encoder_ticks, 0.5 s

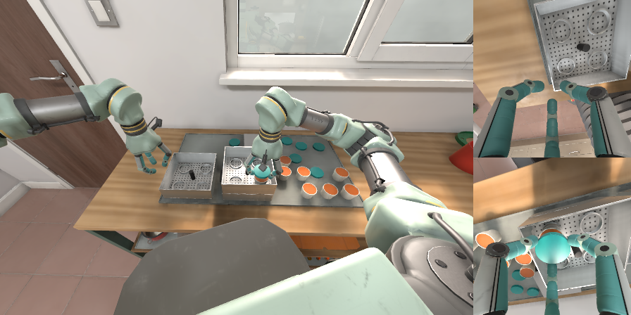R joints 72 45 -62 123 -147 140 172, 411 -209 865, 0 0 -100, 88 47 0, 55, tips 0 -34 147, 31 18 146, -32 18 146. L joints 104 30 -105 94 -108 97 -57, 525 142 879, 0 0 -100, 1 -100 0, 30, tips 0 23 147, 20 -12 147, -20 -11 146. Torso joints 260. Base. Camera 103 -23 1296, 66 -19 -73, -28 -96 0
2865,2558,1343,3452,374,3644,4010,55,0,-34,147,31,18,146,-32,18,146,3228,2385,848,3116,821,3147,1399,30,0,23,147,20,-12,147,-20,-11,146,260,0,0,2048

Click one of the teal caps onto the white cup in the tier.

2812,2562,1337,3456,347,3606,4022,40,0,-31,146,26,14,145,-28,16,145,3228,2385,848,3116,821,3147,1399,30,0,23,147,20,-12,147,-20,-11,147,260,0,0,2048
